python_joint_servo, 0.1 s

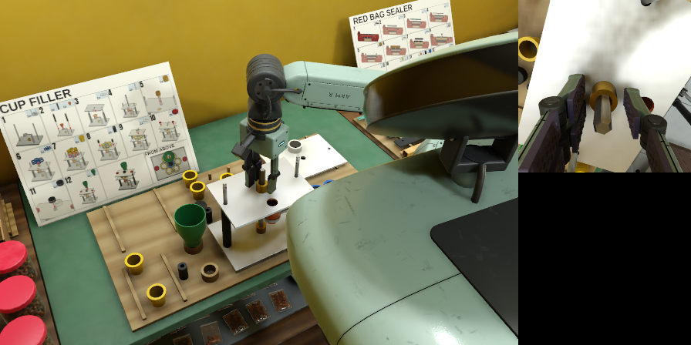R joints 60 109 -66 124 -61 98 -50, 573 48 186, 0 0 -100, -87 -50 0, 35. Torso joints 617. Base. Camera -91 338 864, 68 -29 -67, -38 -93 2
arm.servo_j([1.046, 1.898, -1.155, 2.163, -1.066, 1.709, -0.868])
arm.gripper.move(0.035)
torso.move(0.617)
base.move(0.000, 0.000, 0.000)

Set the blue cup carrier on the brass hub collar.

arm.servo_j([1.044, 1.911, -1.134, 2.145, -1.046, 1.725, -0.873])
